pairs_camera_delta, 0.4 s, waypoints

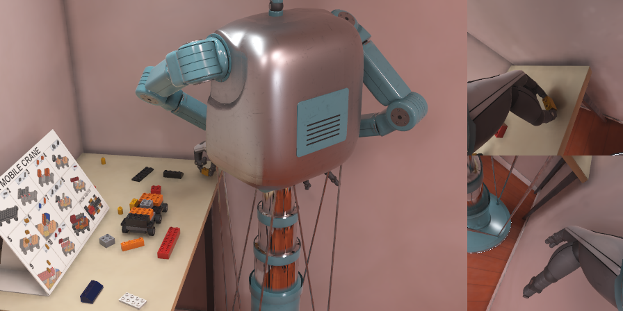R 300 98 2009, 42 83 37, -78 12 62, 96, tips 15 -12 123, 21 106 124, 4 106 125. L -95 52 2031, 1 89 46, 76 29 -58, 14, tips 15 -26 124, 15 -67 125, 6 -44 67. Base. Camera 982, -1 -89 -45

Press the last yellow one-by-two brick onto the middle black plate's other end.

R: position x=+0 y=+0 z=+0 thumb thumb_x=+0 thumb_y=+0 thumb_z=+0 index index_x=+0 index_y=+0 index_z=+0 | L: position x=-20 y=-4 z=-48 rotation rx=+0.0 ry=-15.8 rz=-8.0 grip=-14 thumb thumb_x=+1 thumb_y=-17 thumb_z=-5 index index_x=+2 index_y=+16 index_z=-5 middle middle_x=+0 middle_y=+0 middle_z=-5 | base forward=+0 left=+0 turn_left=+0.0
